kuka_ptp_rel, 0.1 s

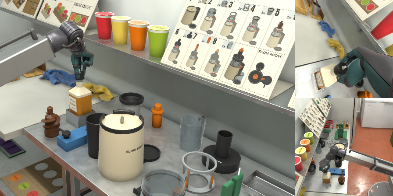R joints 14 109 243 24 -79 -39, 811 -104 222, 2 0 -100, 90 44 2, 32, tips 15 22 122, 24 69 123, 6 68 123, -8 29 64, -17 31 57. Torso joints 457. Base. Camera -112 -1040 711, 77 49 -41, 56 -83 6

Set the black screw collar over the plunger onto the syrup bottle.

PTP_REL {A1 0.09, A2 -0.20, A3 0.3, A4 0.52, A5 -0.21, A6 -1.05}
GRIP(17.3)
